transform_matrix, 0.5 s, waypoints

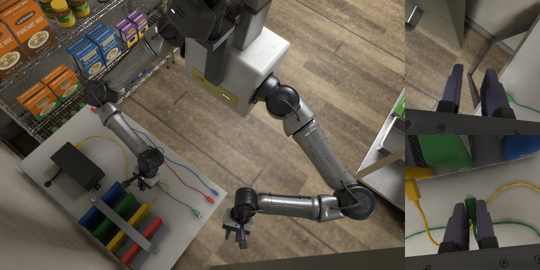R 485 -18 93, 36 0 -93, 0 -100 0, 13. L 427 372 189, 45 21 -87, 43 -90 0, 26. Base. Camera 629 298 1267, -37 -21 -91, -63 78 7
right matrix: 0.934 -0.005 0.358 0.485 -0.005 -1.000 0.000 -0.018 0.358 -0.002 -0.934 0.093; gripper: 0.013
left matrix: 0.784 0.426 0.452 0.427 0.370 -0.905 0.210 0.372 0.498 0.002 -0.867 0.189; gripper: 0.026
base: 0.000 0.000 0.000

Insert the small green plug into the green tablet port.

right matrix: 0.933 0.002 0.360 0.499 0.000 -1.000 0.006 -0.015 0.360 -0.005 -0.933 0.091; gripper: 0.000
left matrix: 0.784 0.425 0.452 0.427 0.370 -0.905 0.210 0.371 0.498 0.002 -0.867 0.189
